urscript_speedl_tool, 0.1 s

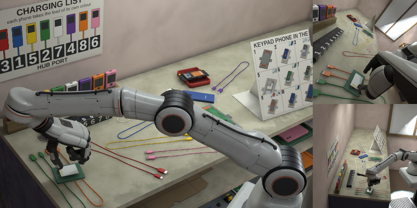R -176 1082 1225, 2 100 0, 92 -2 40, 29, tips 21 31 176, 21 101 178, 9 62 106, -14 57 94, -31 55 84. Camera 1139, 5 57 82, 100 -8 0

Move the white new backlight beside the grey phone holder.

speedl(in_tool([0.031, -0.023, 0.057, 0.00, 0.00, 0.00]), a=5)
rq_move(201)
set_thumb([0.000, 0.000, 0.000])
set_index([0.000, 0.000, 0.000])
set_middle([0.000, 0.000, 0.000])
set_ring([0.000, 0.000, 0.000])
set_little([0.000, 0.000, 0.000])
